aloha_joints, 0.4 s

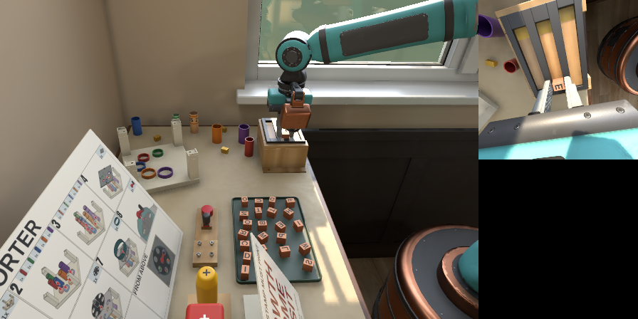R joints 21 7 102 0 71 -111, 675 -235 103, 0 0 -100, -100 1 0, 24. Camera 871 588 572, -7 -82 -56, -100 6 3
[0.366, 0.127, 1.772, 0.003, 1.236, -1.930, 0.22]

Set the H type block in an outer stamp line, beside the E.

[0.302, 0.100, 1.746, 0.003, 1.290, -1.695, 0.24]
